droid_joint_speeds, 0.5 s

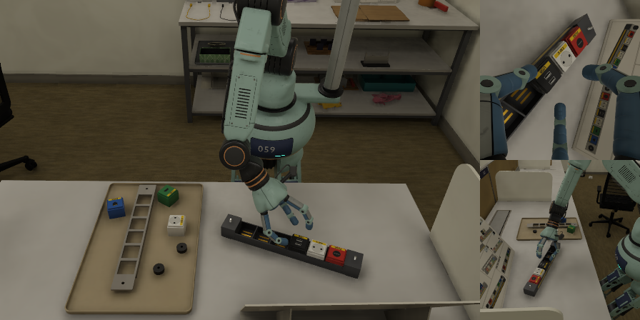R joints 16 34 116 79 46 -90, 466 28 90, 30 61 -73, 94 -7 33, 66, tips 0 -41 147, 35 20 146, -36 21 147. Torso joints 244. Base. Camera 1164 -128 855, -79 2 -62, 1 100 2

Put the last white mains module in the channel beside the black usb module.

[0.49, -0.14, 0.33, 0.58, -0.08, -0.19, 0.54, 0.000, 0.000, 0.000, 0.000, 0.000, 0.000, 0.000, 0.000, 0.000, 0.000, 0.000, 0.000, 0.000]
